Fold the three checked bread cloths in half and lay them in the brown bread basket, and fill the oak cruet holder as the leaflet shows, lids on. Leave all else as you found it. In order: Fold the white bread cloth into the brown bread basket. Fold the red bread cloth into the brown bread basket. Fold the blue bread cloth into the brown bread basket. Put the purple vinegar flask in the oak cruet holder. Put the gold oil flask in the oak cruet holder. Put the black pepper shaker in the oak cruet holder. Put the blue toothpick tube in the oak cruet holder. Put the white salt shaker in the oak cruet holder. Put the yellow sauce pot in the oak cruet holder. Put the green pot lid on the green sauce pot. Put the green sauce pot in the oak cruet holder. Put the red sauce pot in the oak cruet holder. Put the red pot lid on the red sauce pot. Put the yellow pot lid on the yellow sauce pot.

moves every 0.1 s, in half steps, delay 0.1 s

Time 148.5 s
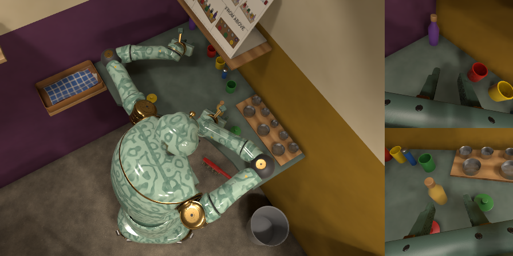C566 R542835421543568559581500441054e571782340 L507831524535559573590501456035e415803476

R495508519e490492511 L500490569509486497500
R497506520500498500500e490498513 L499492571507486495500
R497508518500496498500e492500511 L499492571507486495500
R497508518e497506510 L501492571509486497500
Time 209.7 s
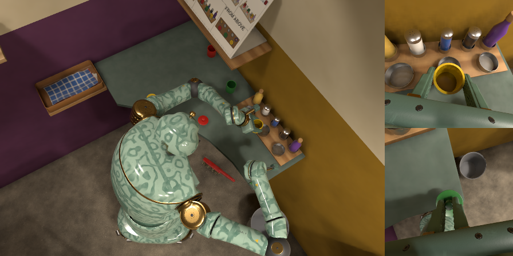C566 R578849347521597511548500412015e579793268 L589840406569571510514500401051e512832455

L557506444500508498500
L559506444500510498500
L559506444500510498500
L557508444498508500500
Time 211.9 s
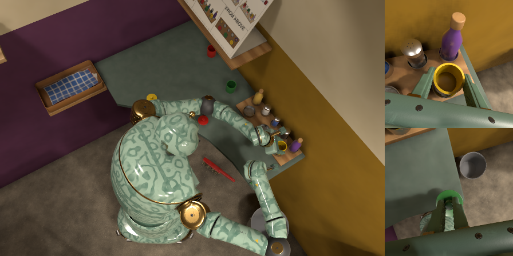C566 R578849347521597511548500412015e579793269 L614846382570571502503500400051e526829429

L498506500
L498506500
L498506500
L498504500
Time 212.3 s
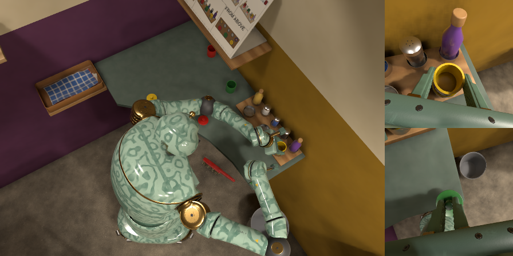C566 R578849347521597511548500412015e579793269 L614847382570571502503500400051e526830430

L500504500
L500506500
L498506500
L498504500
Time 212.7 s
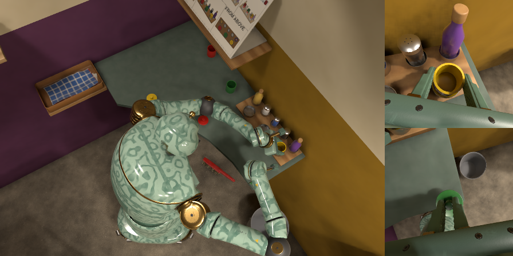C566 R578849347521597511548500412015e579793269 L614849382570571502503500400051e526831430

L498504500
L498506500
L498498500
hold
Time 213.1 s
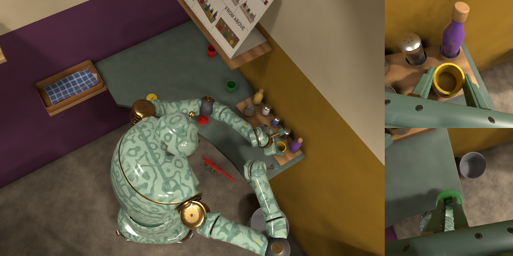C566 R578849347521597511548500412015e579793269 L614849382571571502503500400051e525831430

hold
hold
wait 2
L500498500500500500513
hold
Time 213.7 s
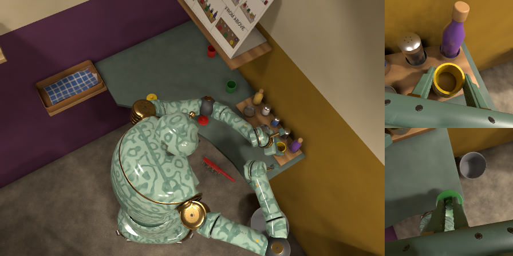C566 R578849347521597511548500412015e579793269 L614849382570571502503500400056e525831430

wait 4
L498498500
L494490499
L490480498
L488470498
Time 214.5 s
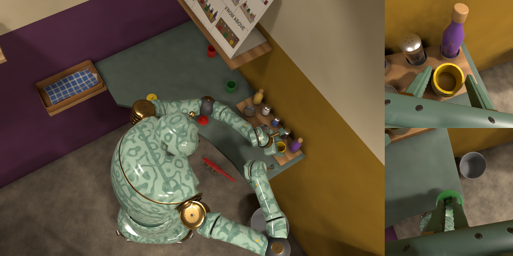C566 R578849347521597511548500412015e579793269 L613848382570571502503500400064e526831430

L484462502
L476456509
L471456520500496500500
L463466541500490500500
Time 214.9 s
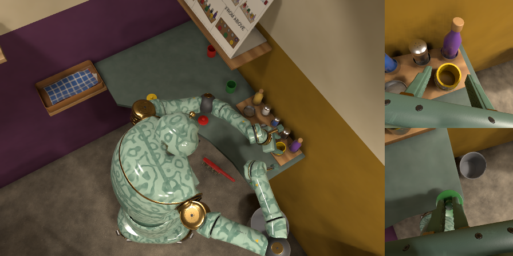C566 R578849347521597511548500412015e579793268 L609840383571571502503500400064e526828432

L457478558500486500500
L455490570500486500500
L457496572500484500503
L456500574500484502500
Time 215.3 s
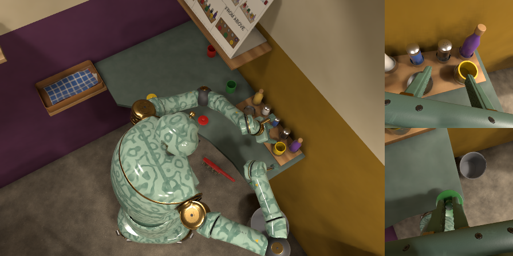C566 R578849347521597511548500412015e579793268 L601836396570570509512500401066e522828441

L456500574500484502500
L456498574500484500500
L456498574500484500500
L456500574500484502500
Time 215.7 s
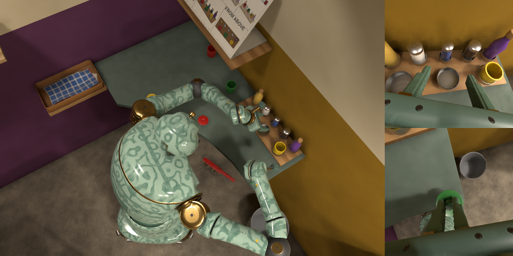C566 R578849347521597511548500412015e579793268 L592835411569570516523500403067e515829453

L455502572500484502500
L455502572502484500500e455506544
L455504572502486500500e453508541
L454506574500486502500e449504543
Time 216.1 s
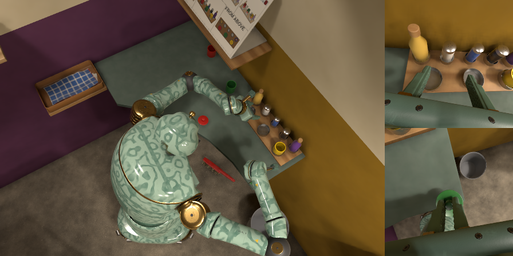C566 R578849347521597511548500412015e579793268 L582836427567570524534500406067e506829463

L452506574500486502500e445502540
L453504570500486500500
L453504570500486500503
L455506570500486500500
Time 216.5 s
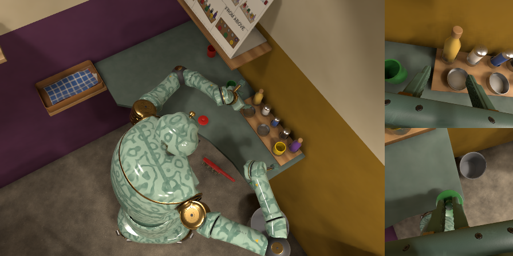C566 R578849347521597511548500412015e579793268 L573837442564570530543500410068e494830471

L455506572502486500500
L453504570502486500500
L453506570500486502500
L459514571500486502500
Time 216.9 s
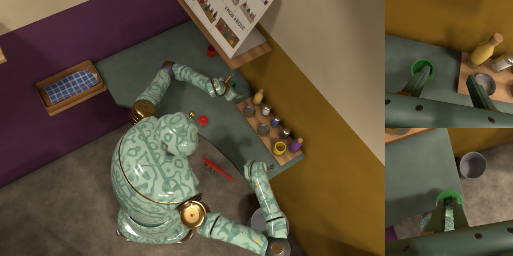C566 R578849347521597511548500412015e579793268 L563838457561570537552500414070e481830478

L470524564500488500500
L491538547
L505544531
L513544518502498500500
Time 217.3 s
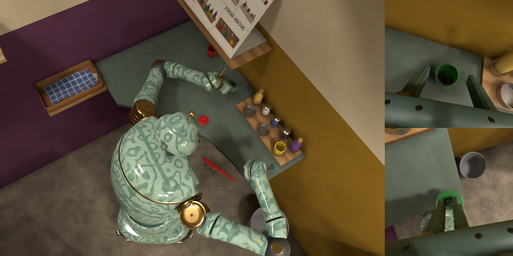C566 R578849347521597511548500412015e579793268 L559845469558571540557500418070e469831481

L514536512
L511526508500500500500
L505516505
L502508502
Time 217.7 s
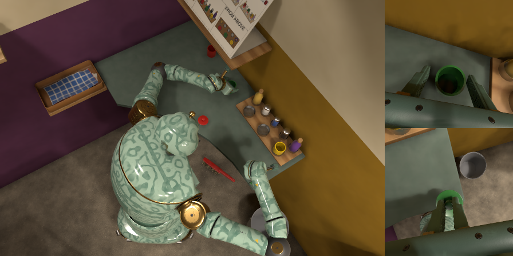C566 R578849347521597511548500412015e579793269 L562852472558571541558500418070e468835480

hold
hold
L498498500500500500494
hold
hold
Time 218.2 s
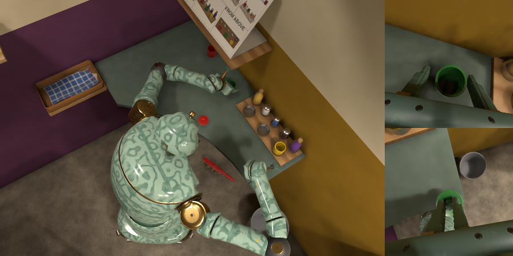C566 R578849347521597511548500412015e579793269 L562853472558571541558500418068e468835480

L500498498500500500494
hold
L500498500500500500494
hold
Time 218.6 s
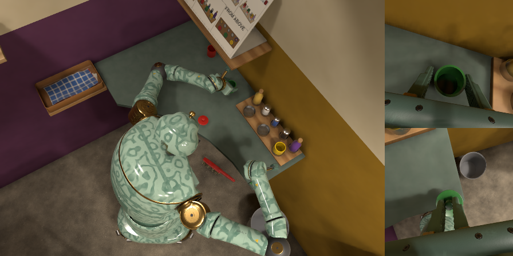C566 R578849347521597511548500412015e579793269 L562853472558571541558500418058e468835480

L498498500500500500494
hold
L498498500500500500494
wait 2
L501488496
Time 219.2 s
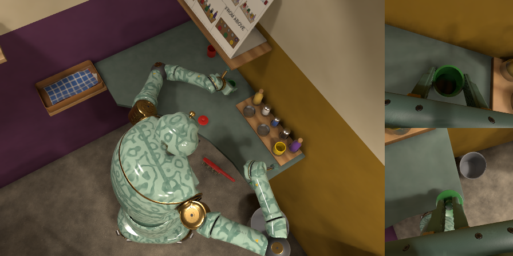C566 R578849347521597511548500412015e579793269 L562852472558571541558500418051e468835480

L501478494
L502464490
L504454486500502500500
L512450472500506500500
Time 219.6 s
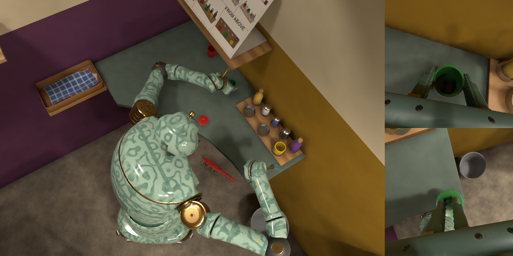C566 R578849347521597511548500412015e579793269 L562848471558571541558500418051e470833480

L521456455500508500500e546492489
L531472442500510500500
L536488435500510500500
L539498431500510498500
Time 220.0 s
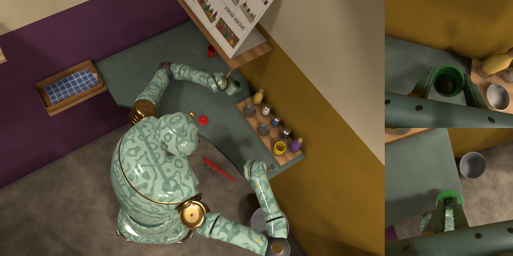C566 R578849347521597511548500412015e579793269 L567840462560571537553500415051e479831478

L539500431500512498500
L537500433500512500500
L537500433500510500500
L539500431500510498500
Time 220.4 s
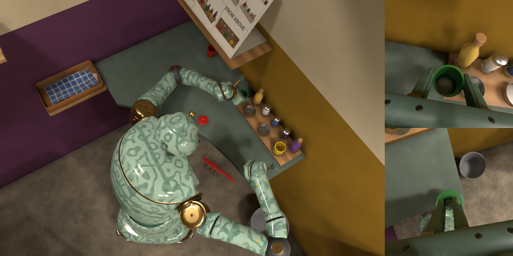C566 R578849347521597511548500412015e579793269 L575840448562571533546500411051e491832473

L539502431500512500500
L539502433500510500500
L538502435498508500500
L540504435498508500500
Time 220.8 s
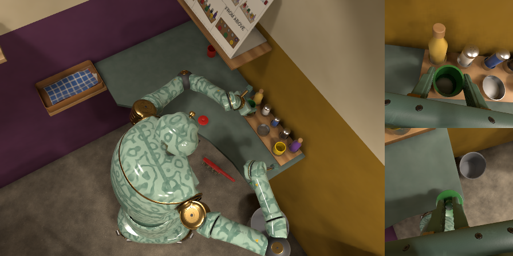C566 R578849347521597511548500412015e579793269 L583841434565571528540501408051e502832465

L542504436500508498500e543508454
L542504436500508498500e542508452
L540504437500508500500
L535502445500508500500
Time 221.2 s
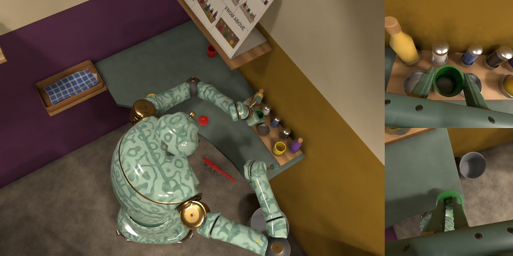C566 R578849347521597511548500412015e579793269 L592842420566571524535500406051e511833455

L527502454500506498500
L522502465500504498500
L514500476
L506498489500502500500
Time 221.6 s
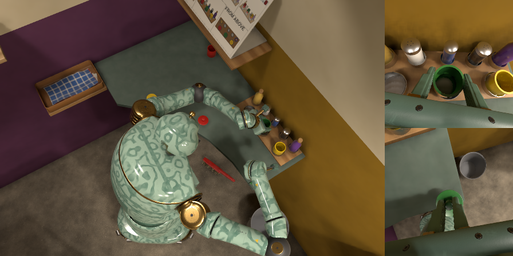C566 R578849347521597511548500412015e579793269 L599843410567571522531500405051e517832448

L501498496
hold
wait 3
L498500500
L496502501
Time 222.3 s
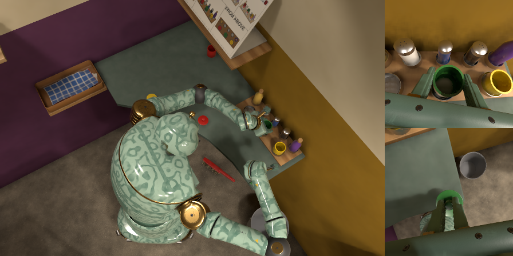C566 R578849347521597511548500412015e579793268 L600843408567571521530500405051e518832447

L496504501
L498506502
L498506500
L498506498
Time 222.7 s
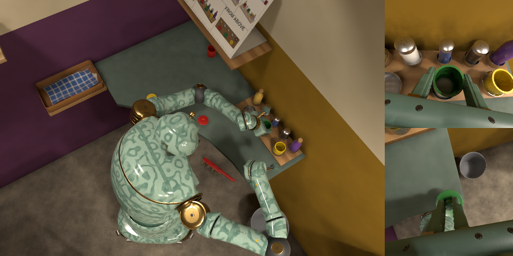C566 R578849347521597511548500412015e579793268 L600844409567571521530500405051e517832447

L498504498
L498504500
L498504500
L500506500
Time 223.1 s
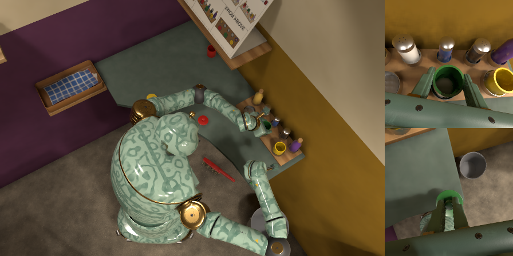C566 R578849347521597511548500412015e579793268 L599845409567571521530500405051e517833447

L500506500
L498506500
L498504500
L498506500
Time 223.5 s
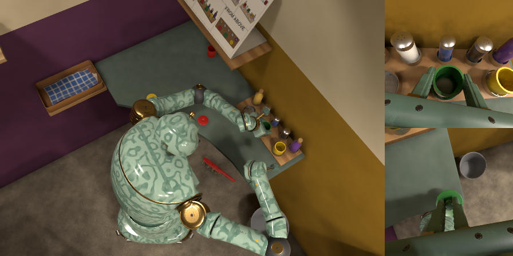C566 R578849347521597511548500412015e579793269 L600847409567571521530500405051e517834447

L498506500
L498506500
L498504500
L498504500
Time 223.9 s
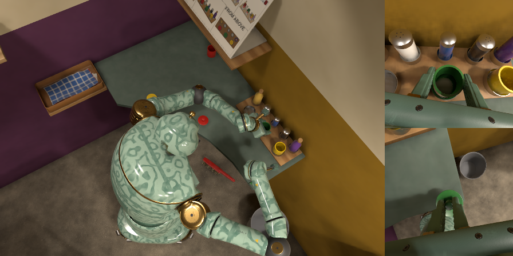C566 R578849347521597511548500412015e579793269 L599849409567571521530500405051e516835447

L500504500
L500506500
L498498500
hold
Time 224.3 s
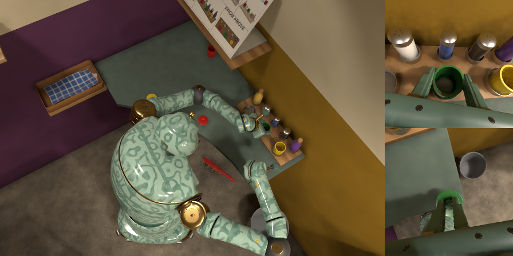C566 R578849347521597511548500412015e579793268 L599849409568571521530500405051e516835447

hold
hold
hold
hold
L500498500500500500513
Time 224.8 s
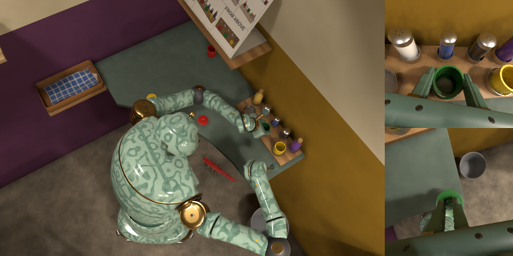C566 R578849347521597511548500412015e579793269 L599849409567571521530500405051e516835447

hold
hold
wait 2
L496494497
L492486497
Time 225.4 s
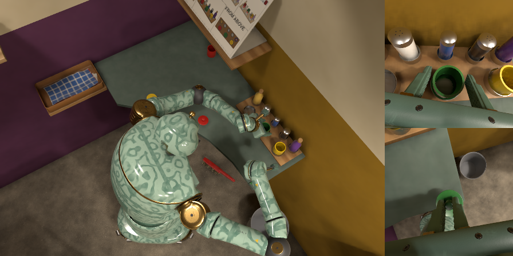C566 R578849347521597511548500412015e579793269 L599849409567571521530500405064e516835447

L488476496
L486468496
L480462501
L471458508500498500500
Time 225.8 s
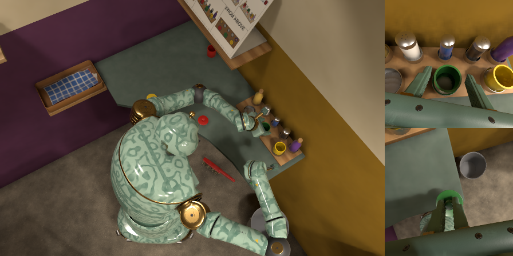C566 R578849347521597511548500412015e579793269 L597844408567571521530500404064e517833448

L461466528500496498500
L456482548500492498500
L454494564500492500500
L455500568500492500500
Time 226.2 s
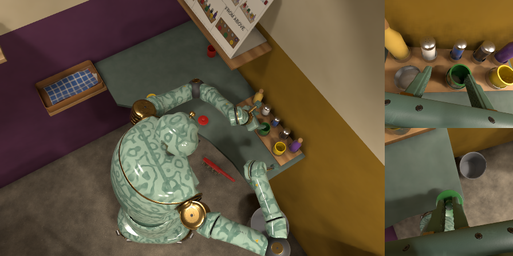C566 R578849347521597511548500412015e579793268 L589838415567570524533500406064e513831453

L455504568500490498500
L453504568500490498500
L454502566502492500500
L455504566502492500500e446508538
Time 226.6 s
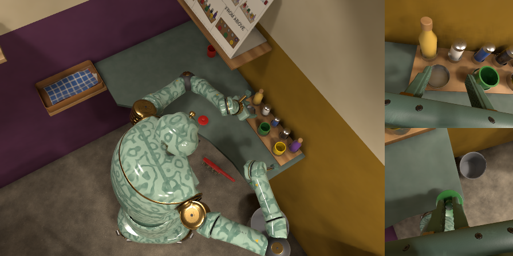C566 R578849347521597511548500412015e579793268 L580839430567569528539500408064e503832464

L455504568500490500500e442510536
L455502568500490498503
L453502568500490498500
L455504568502492500500
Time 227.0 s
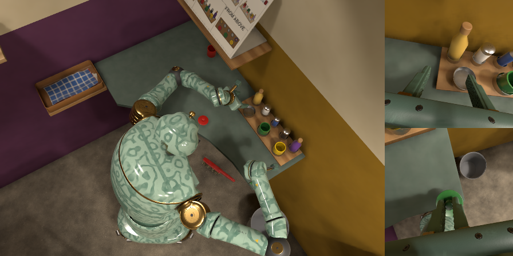C566 R578849347521597511548500412015e578793268 L570840444565568532545500411067e490833473

L457502568502492500500
L459500571500490500500
L459498571500490500500
L459500571500490500500
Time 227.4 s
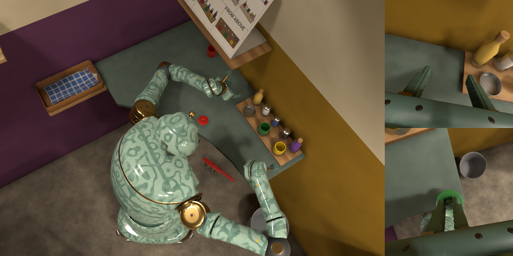C566 R578849347521597511548500412015e578793268 L562840459563568537550500414067e476832479

L461500571500492500500
L461498571500492500500
L461498571502490500500
L461498571502490500503
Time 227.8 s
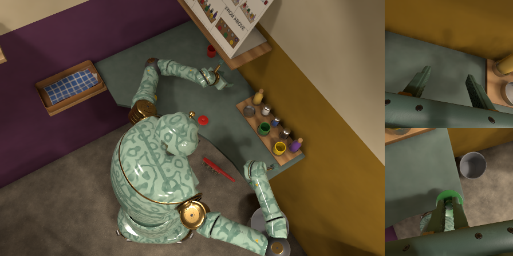C566 R578849347521597511548500412015e578793268 L553840474561568540556499417067e462829483

L461498571500492500500
L459498571500492500500
L461498573500490500500
L465498571500490500500
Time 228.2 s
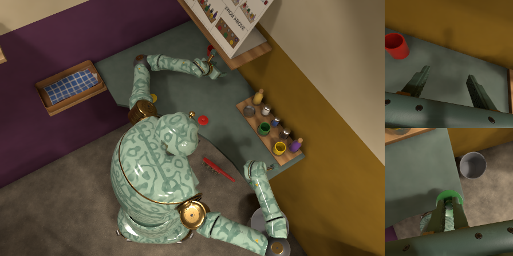C566 R578849347521597511548500412015e578793268 L545840489558568545561500421070e448825484

L468498574500492500500
L470496574500492502500
L474496575500492502500
L476496575500492500500
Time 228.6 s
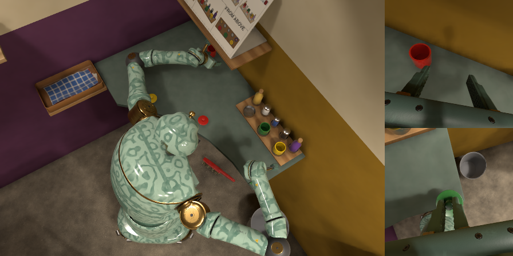C566 R578849347521597511548500412015e578793268 L539840505555569548566500425070e439820484

L480504576500492500500
L485512575500494502500
L497526558500496502500
L508540540
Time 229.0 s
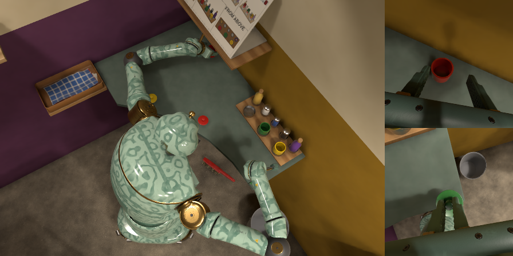C566 R578849347521597511548500412015e578793268 L536842522552570550569500428070e437819484

L512544524500498500500
L512538516
L511528510
L509520507
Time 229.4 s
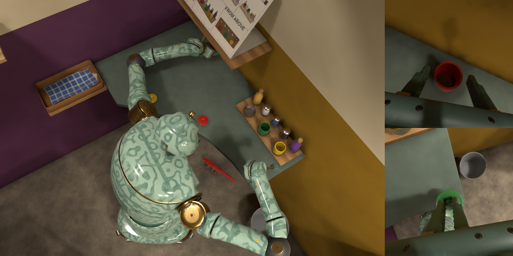C566 R578849347521597511548500412015e578793268 L539851527551570550570500429070e440823484

L503512505
hold
hold
L500498498
L500498498500500500494
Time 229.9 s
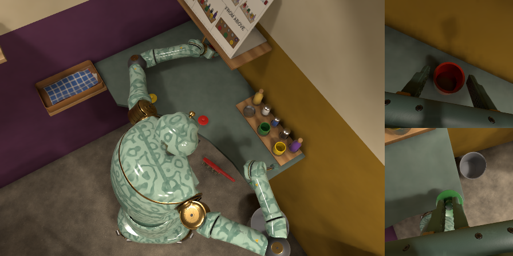C566 R578849347521597511548500412015e579793269 L540853528551570550570500429070e441824484

hold
L498498500500500500494
hold
L500498500500500500494
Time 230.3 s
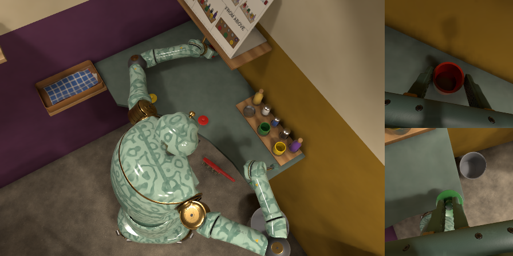C566 R578849347521597511548500412015e579793268 L540853528551570550570500429058e442824484

hold
L500500498500500500494
hold
L498500498500500500494
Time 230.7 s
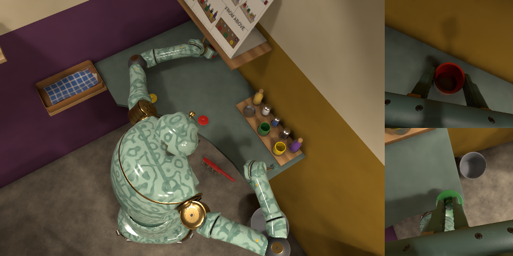C566 R578849347521597511548500412015e579793269 L540853528551570550570500429051e442824484

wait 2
L497490493
L496480487500502500500
L495466481
L496460471500504498500
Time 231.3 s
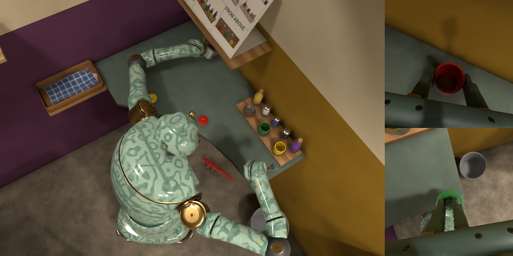C566 R578849347521597511548500412015e579793268 L539851526551570550570500428051e441824484

L505464452500506500500
L516474436500506500500
L525484429500508500500
L527492427500508500500
